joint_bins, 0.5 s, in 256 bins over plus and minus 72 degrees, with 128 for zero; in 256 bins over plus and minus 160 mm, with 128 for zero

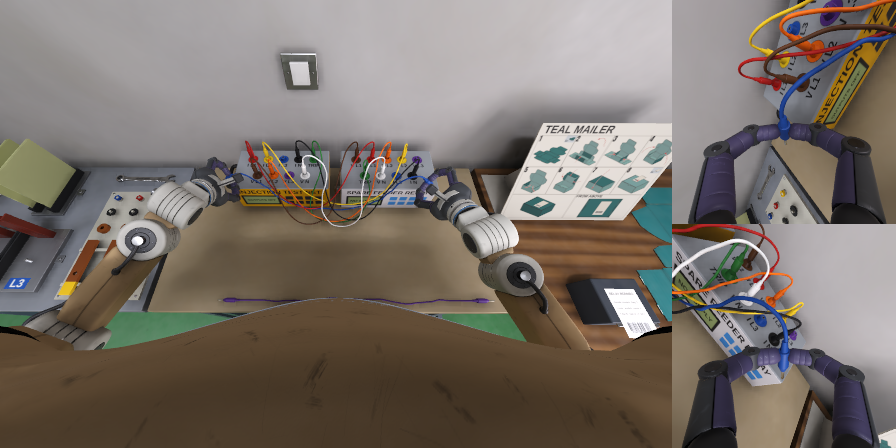R joints -11 22 -17 122 3 -42 59, 449 -239 193, 88 15 -44, 44 -59 68, 6, tips 0 -11 129, 0 11 130. L joints 3 31 -23 117 -1 -61 60, 476 291 177, 79 1 -61, -57 -37 -74, 7, tips 0 12 130, 0 -11 131. Torso joints 671. Base. Head 0 63. Camera 76 1 670, 45 0 -89, 0 -100 0

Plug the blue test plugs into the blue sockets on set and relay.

164 150 133 109 68 168 203 0 128 128 128 128 128 127 157 118 148 108 64 162 191 0 128 128 128 128 128 128 129 128 128 128 128 128
